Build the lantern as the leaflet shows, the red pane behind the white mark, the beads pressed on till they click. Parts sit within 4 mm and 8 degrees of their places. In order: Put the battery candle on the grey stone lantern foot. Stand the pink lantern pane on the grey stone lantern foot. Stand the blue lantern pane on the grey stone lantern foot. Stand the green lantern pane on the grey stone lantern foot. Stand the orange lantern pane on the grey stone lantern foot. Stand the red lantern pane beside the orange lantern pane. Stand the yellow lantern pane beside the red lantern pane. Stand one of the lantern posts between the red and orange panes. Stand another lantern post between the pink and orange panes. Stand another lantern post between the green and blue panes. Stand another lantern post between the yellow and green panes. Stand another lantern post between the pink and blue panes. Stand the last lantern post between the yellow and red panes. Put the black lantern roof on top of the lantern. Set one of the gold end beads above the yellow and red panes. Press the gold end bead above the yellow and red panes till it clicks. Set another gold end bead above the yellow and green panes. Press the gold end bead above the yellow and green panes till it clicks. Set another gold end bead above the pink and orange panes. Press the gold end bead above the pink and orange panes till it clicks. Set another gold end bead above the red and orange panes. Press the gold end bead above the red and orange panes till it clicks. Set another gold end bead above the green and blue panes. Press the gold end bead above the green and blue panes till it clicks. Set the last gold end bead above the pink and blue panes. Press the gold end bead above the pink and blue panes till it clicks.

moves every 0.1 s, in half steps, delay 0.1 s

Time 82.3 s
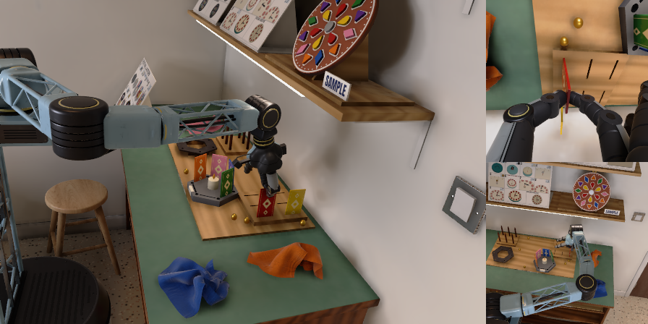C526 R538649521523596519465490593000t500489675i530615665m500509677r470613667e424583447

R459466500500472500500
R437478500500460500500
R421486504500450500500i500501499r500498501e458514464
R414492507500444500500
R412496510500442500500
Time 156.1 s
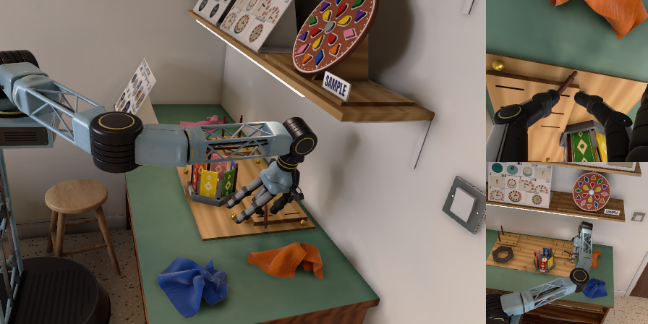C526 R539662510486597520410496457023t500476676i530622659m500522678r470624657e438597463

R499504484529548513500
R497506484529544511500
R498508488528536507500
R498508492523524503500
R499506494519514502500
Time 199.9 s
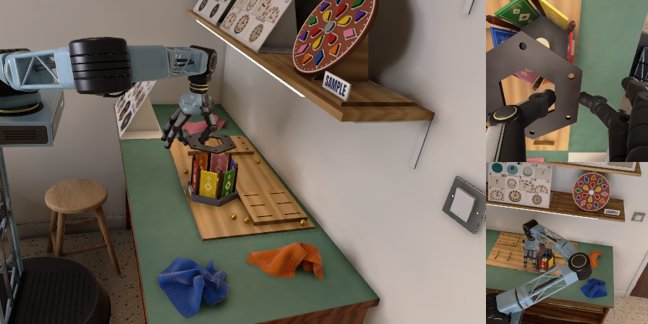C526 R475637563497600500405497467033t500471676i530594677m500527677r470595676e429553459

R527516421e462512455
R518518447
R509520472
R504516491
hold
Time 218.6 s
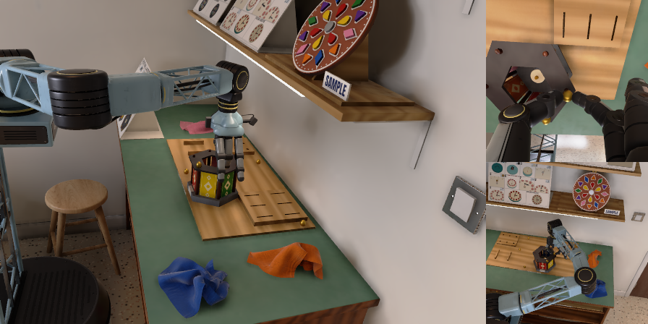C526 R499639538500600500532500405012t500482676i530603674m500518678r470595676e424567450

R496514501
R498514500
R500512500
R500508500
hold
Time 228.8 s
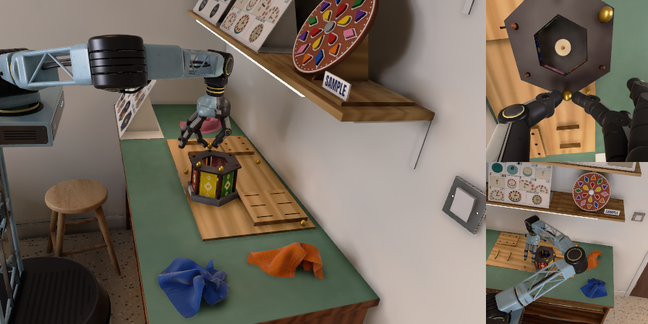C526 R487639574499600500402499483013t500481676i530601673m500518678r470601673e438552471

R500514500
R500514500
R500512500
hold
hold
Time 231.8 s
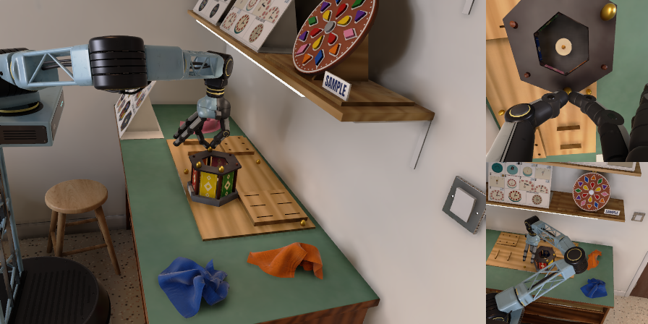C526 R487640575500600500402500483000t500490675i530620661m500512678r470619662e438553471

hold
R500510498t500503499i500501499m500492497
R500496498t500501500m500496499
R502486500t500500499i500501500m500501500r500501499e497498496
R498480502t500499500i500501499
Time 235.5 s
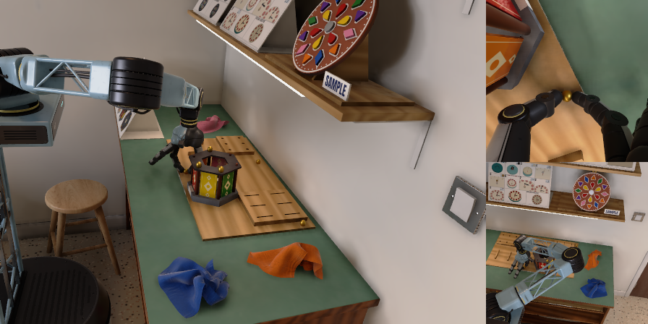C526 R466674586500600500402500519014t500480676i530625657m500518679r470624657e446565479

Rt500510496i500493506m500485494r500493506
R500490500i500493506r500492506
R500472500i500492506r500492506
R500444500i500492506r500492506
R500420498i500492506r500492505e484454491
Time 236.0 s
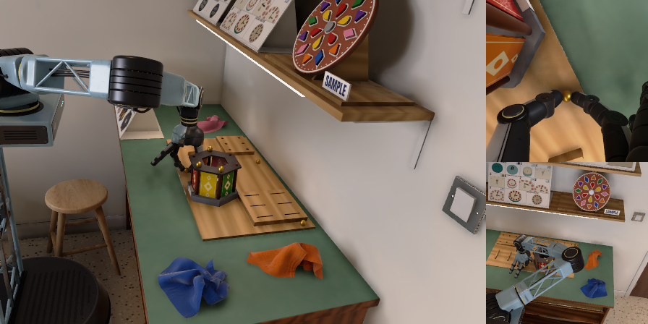C526 R466672586500600500402500519012t500481676i530616664m500516678r470615665e446564478

R503402493i500492505r500492505e476448484
R505396483r500492505e469444478
R512398467i500497502r500492505e461446467
R519410443i500496502r500493504e452454453
R523428424e445466442
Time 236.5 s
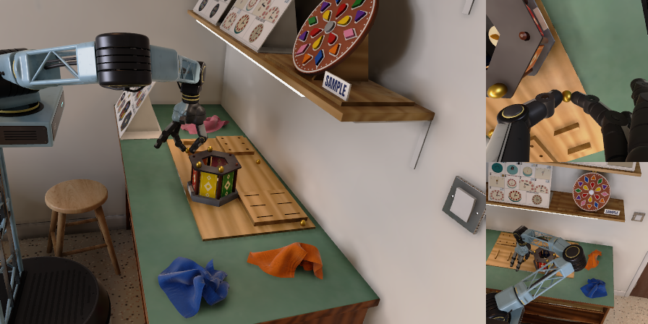C526 R467646581500600501402500519012t500481676i530606671m500516678r470602673e436548471

R523444412e442476436
R522466418i500497502r500498501e448486443
R525490430i500496502e463500457
R523508451e480512473
R513516475i500499500r500499500
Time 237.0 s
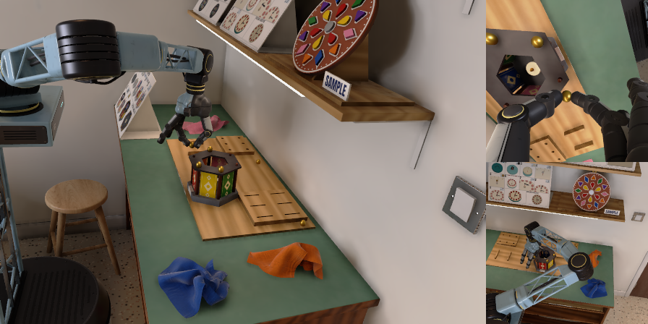C526 R473637562500600501402500519012t500481676i530599675m500516678r470598675e425546458

R505516493i500499500
Ri500498501r500499500
Ri500497501r500497501
hold
R500500500
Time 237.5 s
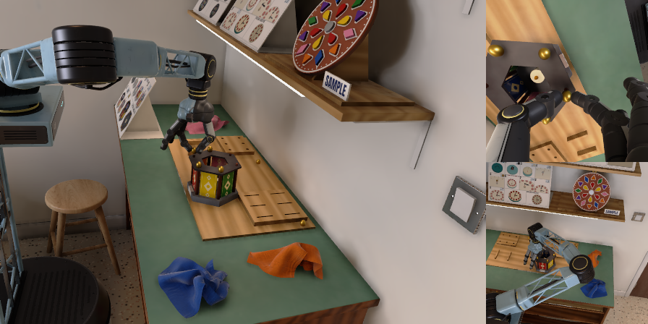C526 R474639560500600500402500519012t500481676i530596676m500516678r470595676e425547457

hold
R500502500
R500506500
R500510500
R500514500
R500512500
R500510500
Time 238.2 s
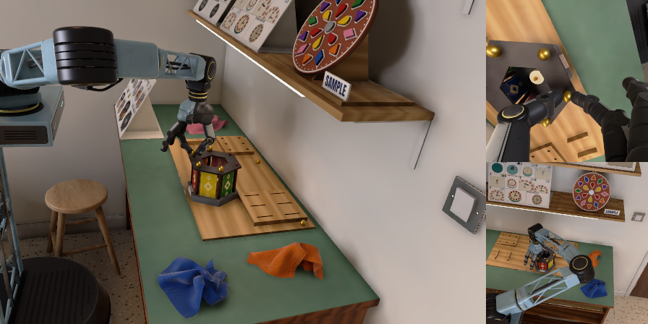C526 R474641560500600500402500519012t500481676i530595676m500516678r470595676e425548457

R500506500
hold
hold
hold
R500498498t500505499m500493498
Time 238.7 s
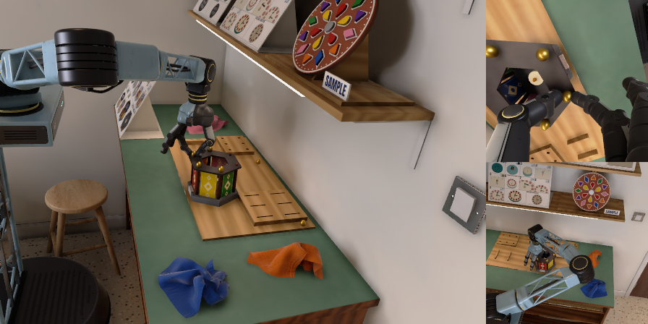C526 R474642560500600500402500519012t500481676i530595676m500516678r470595676e426549457

R500496498t500501500m500499500
R500496500t500499500m500501500
R500496502
R500496502t500499499m500501499
R500494500t500499500
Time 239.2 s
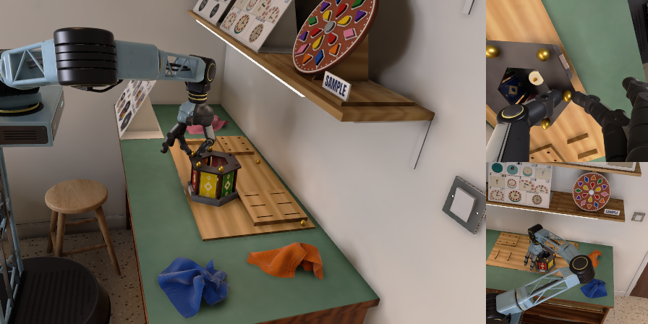C526 R474642560500600500402500519015t500479676i530595676m500518678r470595676e426548457

R500490500t500496500m500504500
R500486500t500496500m500503500
R500484500t500497500i500507497m500503500r500507497
R500486500t500502500i500529481m500499500r500530481
R500490500t500505500m500496500r500529481
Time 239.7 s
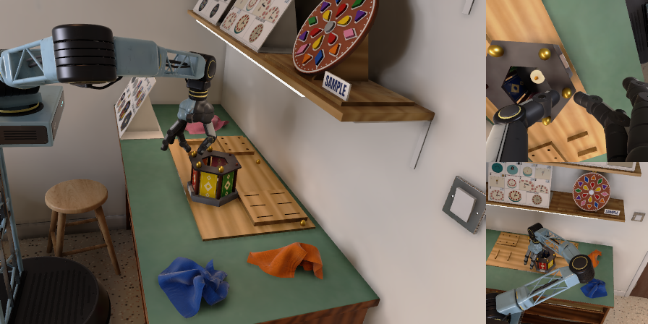C526 R474639560500600500402500519022t500476676i530597675m500521678r470596676e425547457

R500494500
Rt500505500m500496500
R500502500t500505500m500496500
Rt500505500m500496500
R500506500t500505500m500496500
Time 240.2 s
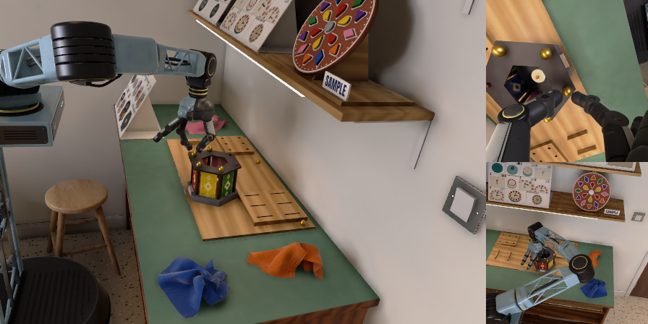C526 R474638560500600500402500519011t500482676i530624657m500516678r470622660e425546457

R500510500t500505500m500496500
R498518500t500505500m500496500e506516501
R498520500t500505500m500496500
R500520500t500504499m500494498
R500524500t500503498i500497503m500493497r500501499
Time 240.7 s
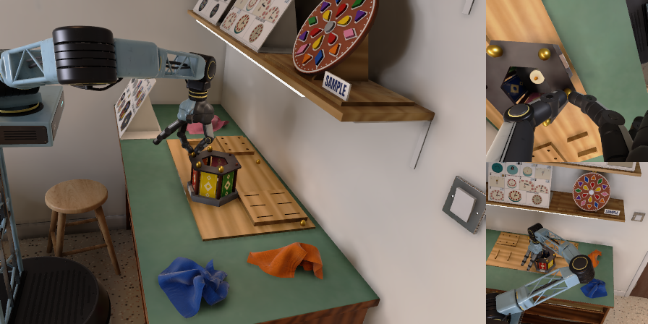C526 R474640560500600500402500519000t500488676i530624657m500512678r470622660e425548457

R500526500t500503498i500496504r500500499
Ri500495505r500499500
hold
Ri500499500
hold
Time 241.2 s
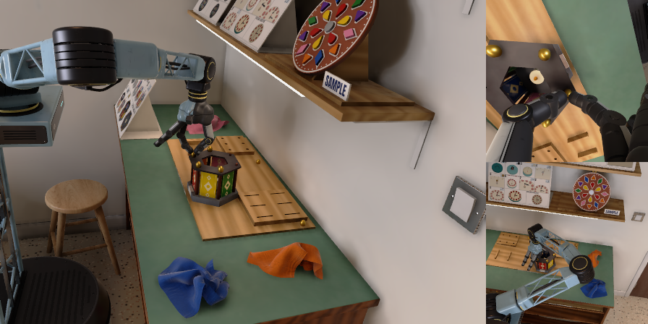C526 R474641560500600501402500519001t500488674i530619662m500512676r470616664e425548457

hold
R500508498t500502500i500503498m500496500r500503498
R500494498t500499500i500503498m500499500r500501500
R500484500m500501500
R501474506
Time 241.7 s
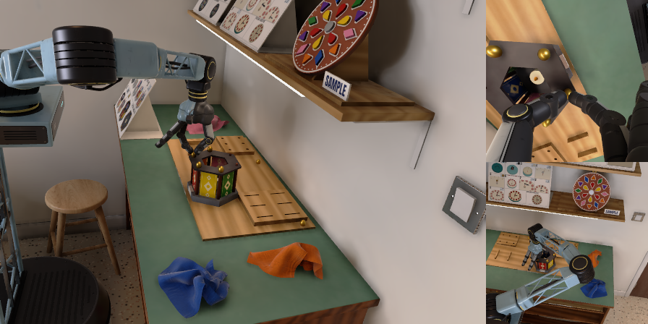C526 R474640560500600500402500519001t500487675i530617664m500512677r470616664e425547457

R513466522504506499500t500496500i500502498m500504500r500502498e506492509
R527464543509512496500t500491501i500504496m500508501r500506495e513498514
R546476564520520488500t500488501i500505495m500511501e516512511
R558494576527522480500t500490501i500505496m500508501r500509492e518522509
R569516578524520479500i500504497r500505496e530534518
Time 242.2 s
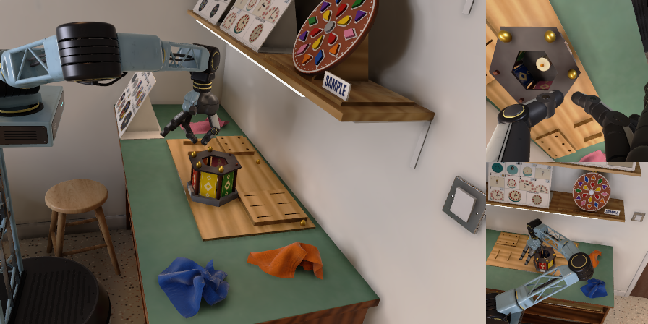C526 R480633568504600507404502527015t500481675i530621660m500519677r470617664e427546460

R573532577517514484500r500505496e544540536
R577544578509508494500t500498500r500505496e561542561
R577548576501502504500r500504496e572542583
R577550576497500507500e572540594
R577552576495500507500r500503498e566544597
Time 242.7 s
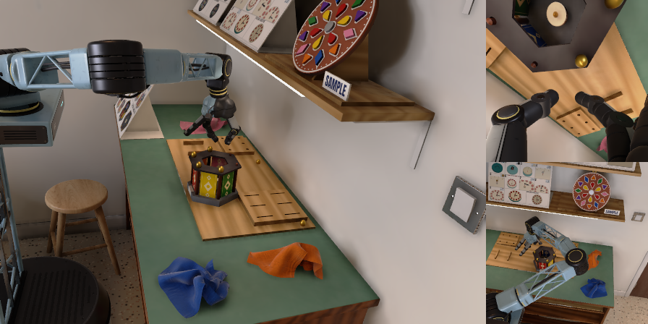C526 R500642589511598517407504537026t500474676i530625657m500523678r470622659e443558477

R576550574497502505500r500504496
R578550574499504504500r500503497
R579546576500506502500
R578544574502506500500
R576544572504506497500e534548589
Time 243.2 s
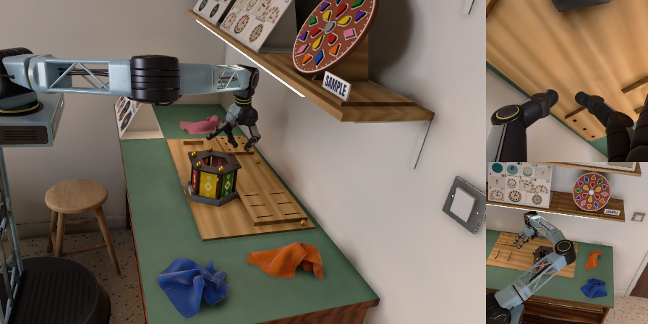C526 R517653606506599515408500540026t500474676i530625657m500523678r470625657e455566497

R573542569504506497500e527550582
R560538557
R548530543501504496500
R529522525
R516516511
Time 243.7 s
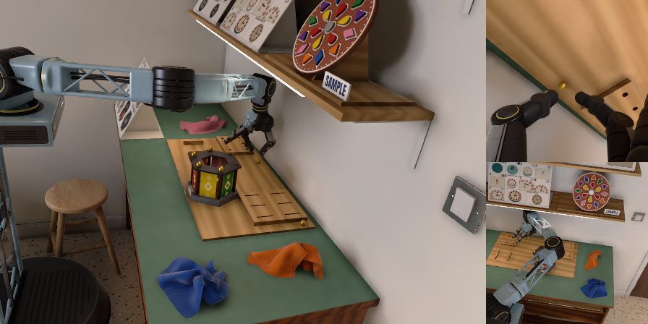C526 R534662622507598517410499543026t500474676i530625657m500523678r470625657e461577518

hold
hold
R500500500
hold
hold
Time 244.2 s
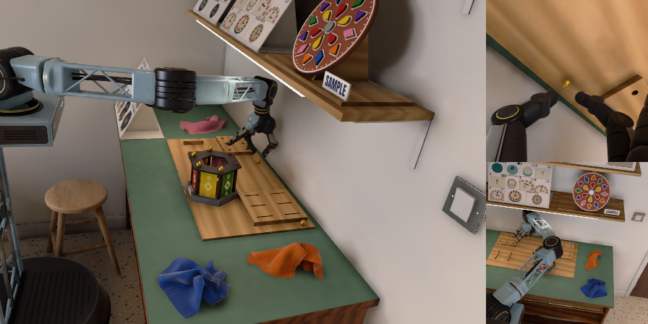C526 R536664623509598517410500544026t500474676i530625657m500523678r470625657e462578520

R500510500
R502522500
R502534500
R500536500
R500532500
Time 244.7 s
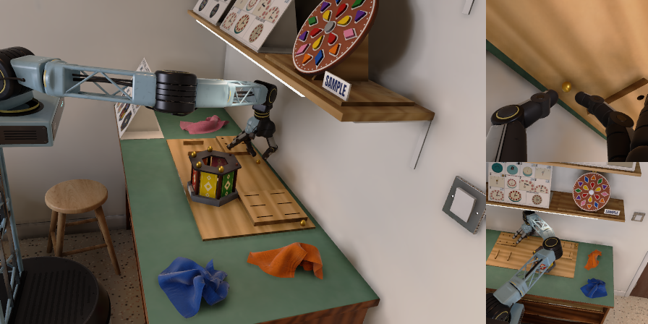C526 R536669624508598517410500544026t500474676i530625657m500523678r470625657e462580520

R500524500t500501500m500499500
R500518500t500504500m500496500
R498512500
Rt500504500m500496500
R498504500t500504500m500496500
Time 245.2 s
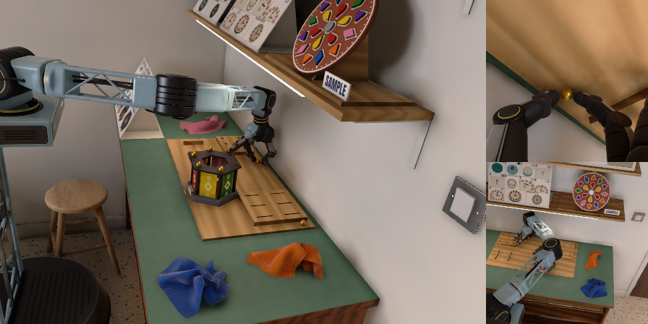C526 R536674623509598517410501544020t500476676i530625657m500520678r470625657e462583521

Rt500504500m500496500
Rt500505500m500496500
Rt500505500m500496500
Rt500501500m500499500
Rt500504498i500499501m500494497r500498502
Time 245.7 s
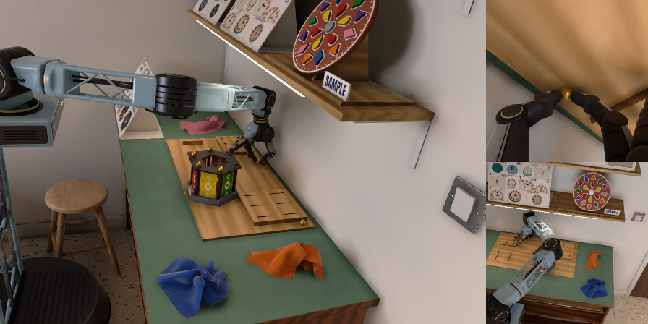C526 R536674623509598517410501544014t500479676i530625657m500516678r470625657e462583521

Rt500507497i500495504m500489495r500493506
Rt500509496i500491508m500486494r500493506
R498496500t500509497r500492506
R498476500t500509497i500492506r500492506
R497452495i500492506r500492506
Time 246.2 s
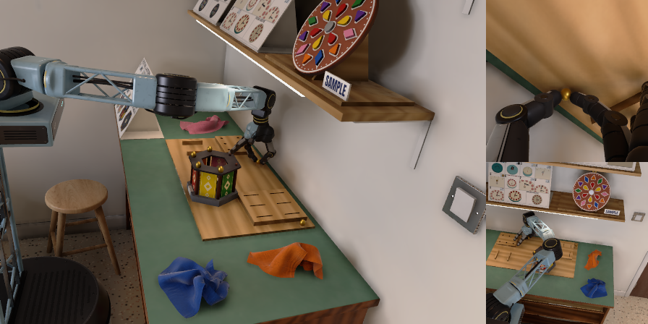C526 R536674623509598517410501544012t500479675i530616664m500514677r470617663e462583521

R493430477502500500500i500492506r500492505
R487426454502502498500i500492505r500492505e486458440
R478432431504504497500i500496502r500492505e479462415
R473442416505504495500r500492505
R471452406505504493500i500496502r500492505
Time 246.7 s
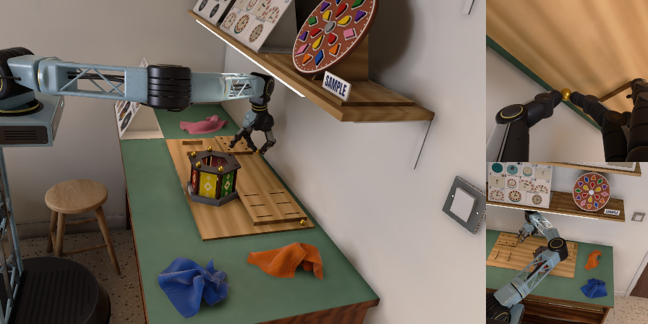C526 R533657613511598518411502546012t500479675i530606671m500514677r470605671e459574510

R470454402507506493500i500494503r500494503
R470456404508508490500
R472454402510512488500i500495503e440472384
R472454402511514485500i500495502r500497501
R472452404513516485500
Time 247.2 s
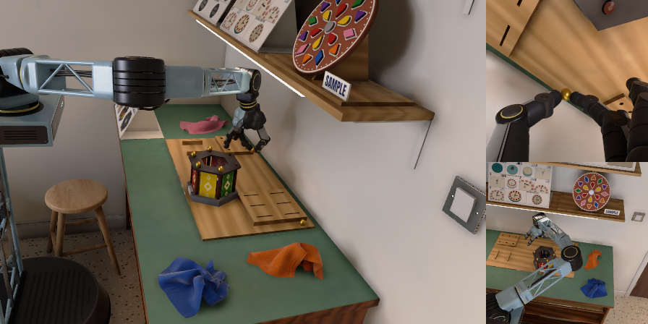C526 R525646589523595523415507553012t500479675i530600674m500514677r470597675e447564481

R471448408512516487500
R470448410507516494500i500498501m500488496
R468450413503514504500e436472433
R467470417496512513500e452478455
R468496423488508523500e476484480
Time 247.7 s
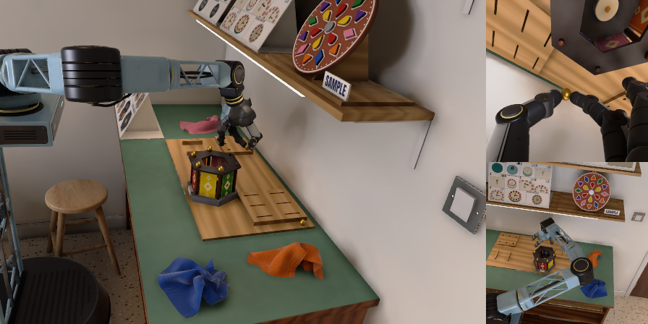C526 R518633566532591526424508564012t500480675i530595676m500515677r470595676e429556457

R471518438486504529500
R476528454485500527500
R483526469488500521500
R491522484492500512500
R497516495495500507500
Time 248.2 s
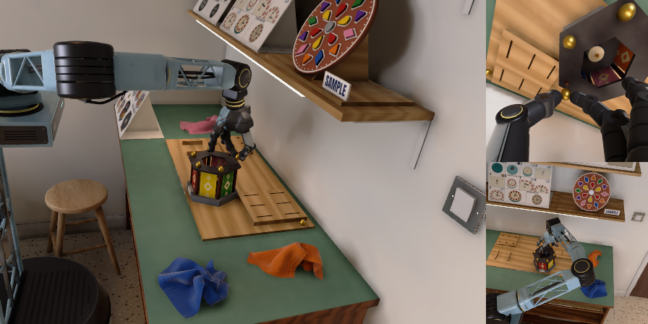C526 R511638552514598515424500566011t500480675i530595677m500514677r470595676e426554455

hold
hold
hold
hold
R500502502
R500506502
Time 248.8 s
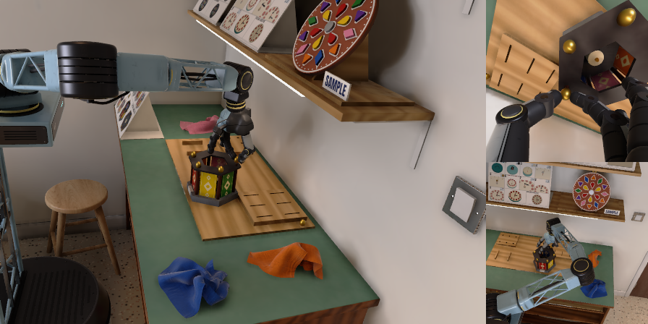C526 R511639552512598515424500566011t500480675i530595677m500514677r470595676e427554456

R500510502
R500512500
R500512500
R498512500
hold
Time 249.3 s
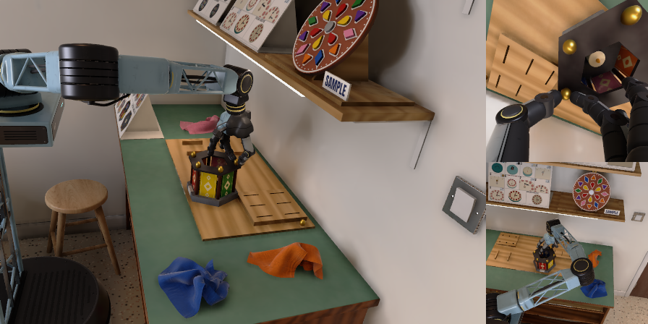C526 R511642552512598515424500566011t500480675i530595677m500514677r470595676e427556456

hold
hold
Rt500504499m500494498
Rt500499500m500499500
R500498500m500501500
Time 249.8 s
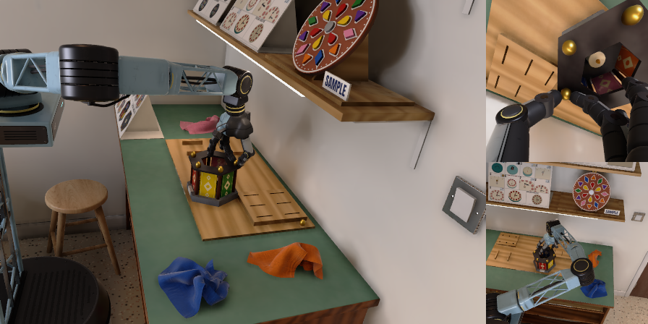C526 R511642552512598515424500565012t500479676i530595677m500515678r470595676e427556456

hold
Rt500499500m500501500
Rm500501500
Rt500496500m500503500
hold
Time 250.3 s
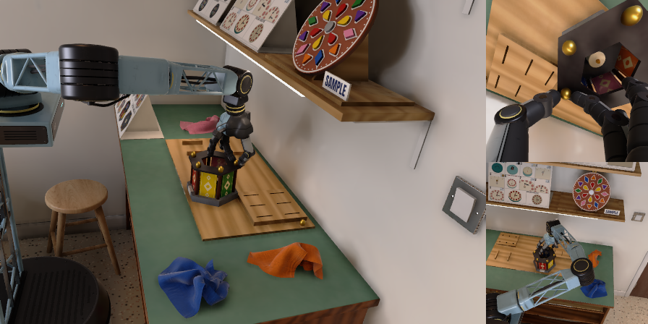C526 R511642552512598514424500565016t500477676i530595677m500517678r470595676e427556456

Rt500498500i500509496m500504500r500508496
Ri500517491m500504500r500517491
Rt500501500i500523486r500517490
R500498500i500519487r500516489
Rr500514489
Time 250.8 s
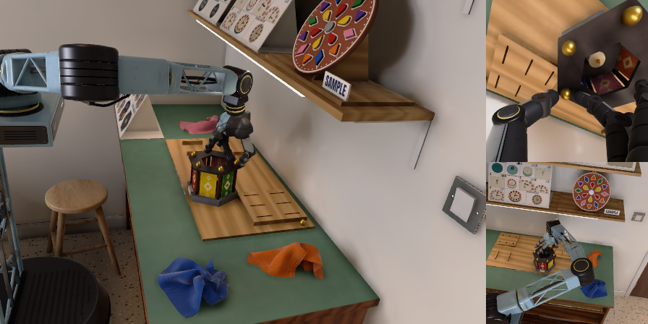C526 R511642552512598515424500565023t500475676i530614666m500522678r470611668e427556456

R500496500i500507494r500511492
R500492500i500504496r500507495
R500488500i500503497r500503497
R500484500i500504497
R500484500i500503497r500501499
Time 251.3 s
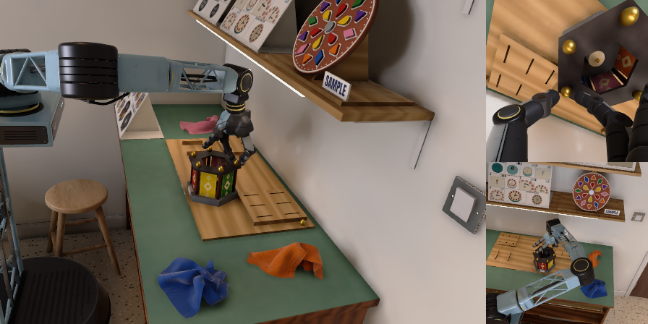C526 R511640552512598515424500565023t500476676i530621661m500522678r470623659e427555456

R500486500t500503500i500503497m500497500
R500490500t500505500m500495500
Rr500503497
R500500500t500505500m500495500
R500504500t500505500m500495500
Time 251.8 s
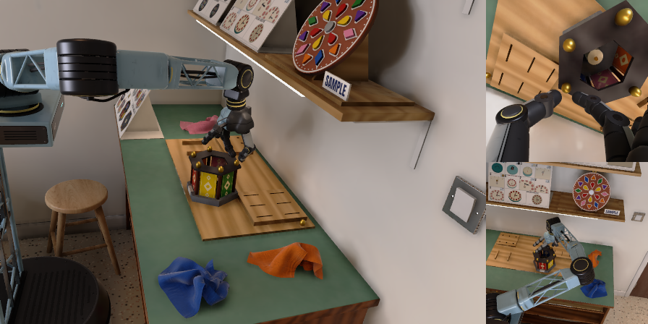C526 R511637552512598515424500566015t500480676i530624657m500518678r470622659e427553456

R500504502m500495500
R500508502t500505500m500495500
R500514500t500505500m500495500
R500520500m500495500e501516494
R498520500t500502500m500495500
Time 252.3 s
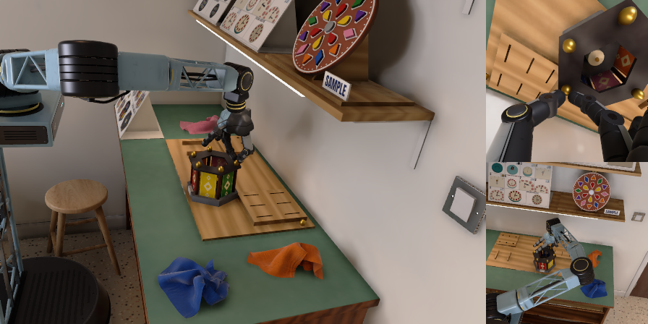C526 R511640552512598514424500565001t500486676i530624657m500511678r470621660e427554457

R498522500t500504498i500498502m500493497r500502498
R500526500i500496503r500501499
R500526500i500495504r500501499
Ri500496504r500501499
hold
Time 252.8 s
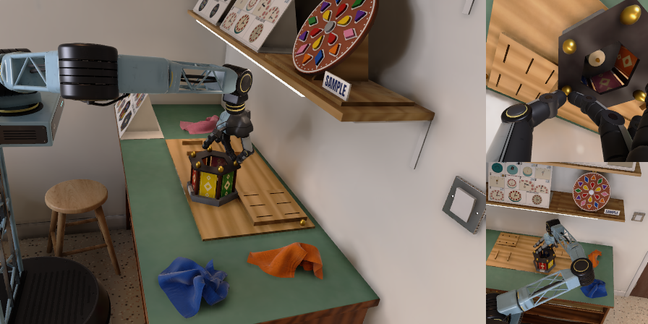C526 R511641553513598515424500566001t500487674i530620661m500511677r470619662e427555456

hold
R500508498t500502500m500496499r500502499
R500496498t500500501i500501499m500499500r500501499
R500486500t500499500m500501500
R502480498
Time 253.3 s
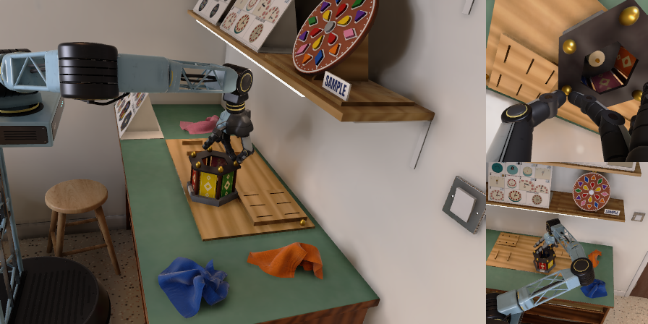C526 R511640552512598514424500565002t500486675i530619662m500511677r470619662e427555456

R505476483503496495500t500498499i500501499m500503500
R511478463504492491500t500493500i500503497m500507500r500503497e471510465
R521476433507486486500t500490501i500504497m500509501r500504496
R531476412511480482500i500504497m500508501r500505496
R547484401512472477500
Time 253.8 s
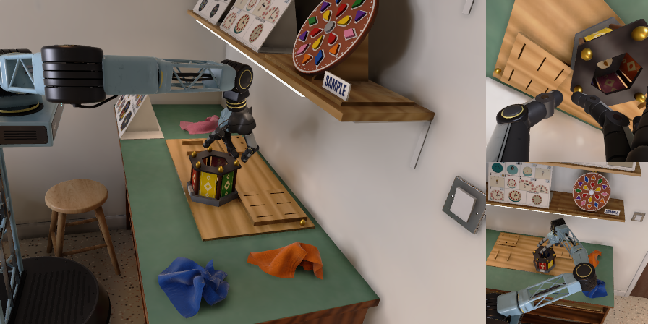C526 R515634543518597519420503560015t500480675i530623658m500519678r470621659e422555450

R560498404510466478500i500501499e456570446
R578520423506460480500
R588538441501456485500
R594550463497454495500i500502498
R595556477490454502500r500500499
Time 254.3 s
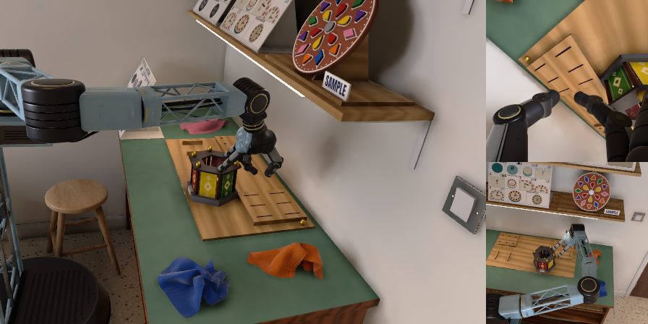C526 R532637523524592532406513531022t500476676i530623659m500522678r470624657e415571441

R589556488489462508500i500503497
R581550496488470511500r500501499
R575546499490476510500r500503497
R573544500490484510500r500503497
R569542500492492510500r500505496
